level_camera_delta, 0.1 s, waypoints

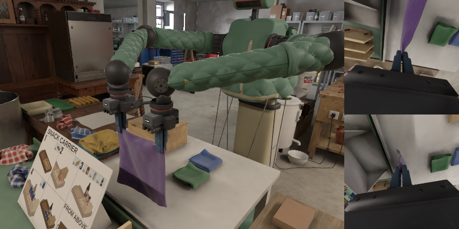R -181 348 782, 0 100 0, 67 0 74, 6. L -27 349 642, 0 100 0, 67 0 74, 6. Camera 616, 1 35 94, 100 -2 0

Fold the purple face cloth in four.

R511536513500501501501 L513536512500500501501
